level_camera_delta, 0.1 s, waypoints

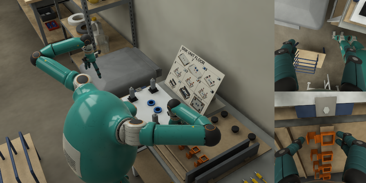R 113 1260 1106, 8 100 3, 87 -8 48, 86, tips 0 -52 145, 12 51 147, -12 51 147. L -388 1082 1540, 0 100 0, 63 0 -78, 126, tips 0 75 145, 12 -74 147, -12 -74 147. Base. Camera 2158, -6 64 77, 100 9 0

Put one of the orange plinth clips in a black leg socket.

R500499500500500500489t500508500i500492500m500492500 L500500500 B500500500
